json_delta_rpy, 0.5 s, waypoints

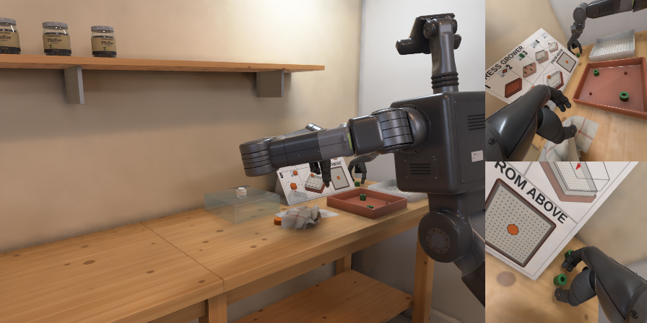R 675 -356 729, 0 0 -100, 99 11 0, 44, tips 15 18 125, 24 76 126, 7 76 126, -10 41 66, -21 39 60. L 442 58 829, -2 -18 -98, -76 64 -10, 35, tips 15 -21 125, 24 -72 126, 7 -72 125, -10 -41 66, -22 -39 59. Base. Camera -558 1005 1156, 85 -50 -18, -51 -86 -2

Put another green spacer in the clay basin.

{"right": {"position": {"x": 0.2, "y": -0.3, "z": -13.4}, "rotation": {"roll": 0.0, "pitch": -0.1, "yaw": 0.0}, "grip": 0.25, "thumb": {"thumb_x": 0.1, "thumb_y": 10.2, "thumb_z": 0.0}, "index": {"index_x": 0.0, "index_y": -11.4, "index_z": 0.0}, "middle": {"middle_x": 0.0, "middle_y": -11.3, "middle_z": 0.0}, "ring": {"ring_x": -0.1, "ring_y": -0.1, "ring_z": -0.9}, "little": {"little_x": 0.3, "little_y": 0.0, "little_z": 0.1}}, "left": {"position": {"x": -0.2, "y": -0.3, "z": 0.2}, "thumb": {"thumb_x": 0.0, "thumb_y": -0.1, "thumb_z": 0.0}, "index": {"index_x": 0.0, "index_y": -0.7, "index_z": 0.0}, "middle": {"middle_x": 0.0, "middle_y": 0.4, "middle_z": 0.0}, "ring": {"ring_x": 0.0, "ring_y": 0.0, "ring_z": 0.1}, "little": {"little_x": 0.1, "little_y": 0.0, "little_z": 0.1}}, "base": {"forward": -0.2, "left": 0.1, "turn_left": 0.0}}
